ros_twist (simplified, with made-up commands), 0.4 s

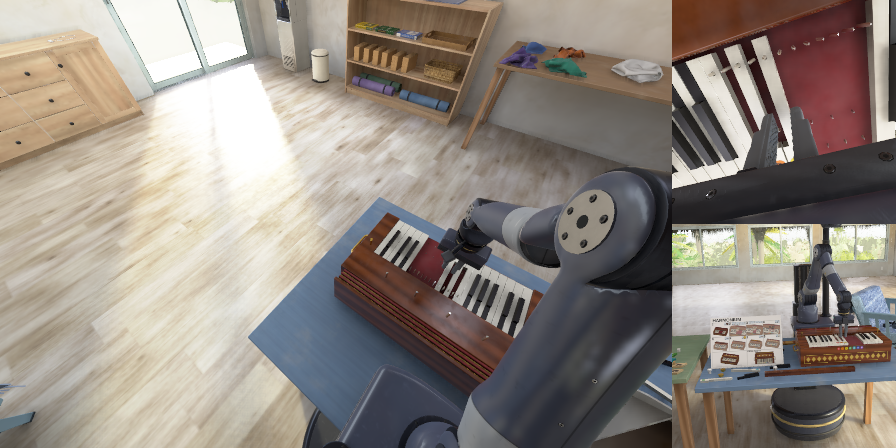R 474 149 154, 1 0 -100, 0 100 0, 17. Base. Camera 1 200 775, 50 38 -78, 61 -79 0

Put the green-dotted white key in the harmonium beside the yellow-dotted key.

twist: {linear: {x: 0.010, y: -0.070, z: 0.084}, angular: {x: 0.00, y: 0.00, z: -0.30}}
gripper: {position: 0.017}
cmd_vel: {linear: {x: 0.000, y: 0.000}, angular: {z: 0.000}}
